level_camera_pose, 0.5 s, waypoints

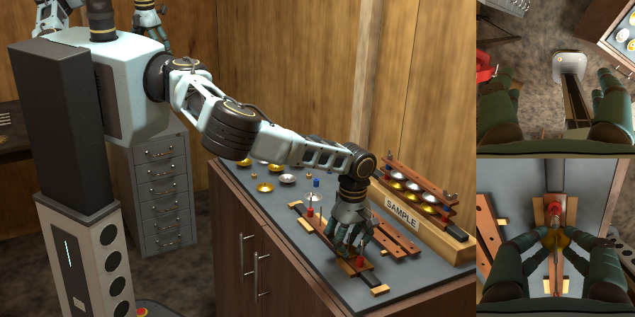R 235 773 984, 0 100 -2, -91 0 -40, 19, tips 19 -17 131, 19 18 131, -19 18 131, -19 -18 131. L -287 498 1615, 0 100 0, 81 0 -59, 112, tips 19 66 131, 19 -66 131, -19 -66 131, -19 66 131. Base. Camera 831, -1 48 88, 100 2 0
R559693496500600498409500460019t500500500i500500500m500500500r500500500 L428625654500600500581500441112t500500500i500500500m500500500r500500500 B500500500

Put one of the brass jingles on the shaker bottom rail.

R559693496500600498409500460042t500488500i500510500m500511501r500489501
